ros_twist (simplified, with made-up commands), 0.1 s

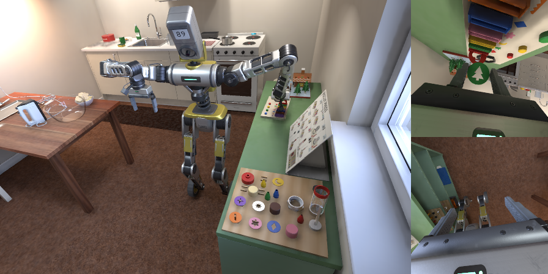R 373 -155 306, 0 0 -100, 0 -100 0, 110. L -246 489 94, -80 7 -59, -7 -100 -3, 50. Base. Camera 1208 512 831, -74 -32 -59, -32 94 -10

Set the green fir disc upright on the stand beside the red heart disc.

right_twist: {linear: {x: 0.000, y: 0.000, z: 0.000}, angular: {x: 0.00, y: 0.00, z: 0.00}}
right_gripper: {position: 0.110}
left_twist: {linear: {x: -0.029, y: -0.015, z: -0.009}, angular: {x: 0.00, y: 0.00, z: 0.00}}
left_gripper: {position: 0.048}
cmd_vel: {linear: {x: 0.000, y: 0.000}, angular: {z: 0.00}}
